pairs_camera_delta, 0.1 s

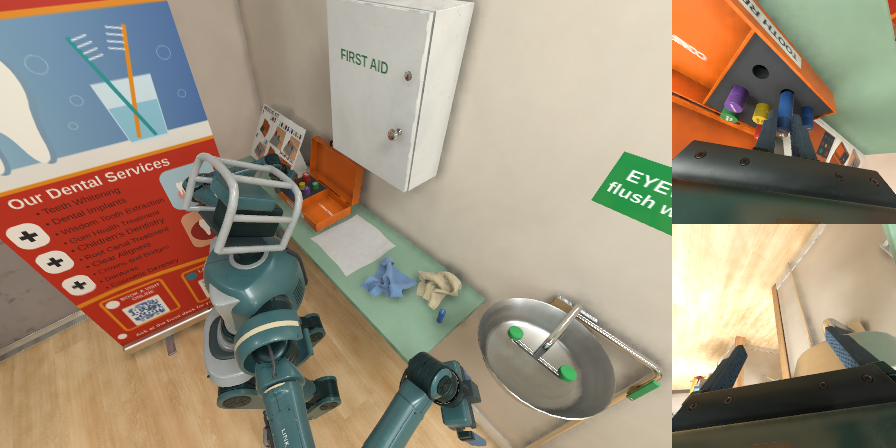R 292 396 663, 60 60 52, 7 -69 72, 110. L -211 -183 1427, 19 29 94, -95 -20 26, 19. Base. Camera 935, -4 -73 -69

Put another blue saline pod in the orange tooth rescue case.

L: position x=+0 y=+3 z=+3 grip=-5 | base forward=+0 left=+0 turn_left=+0.0
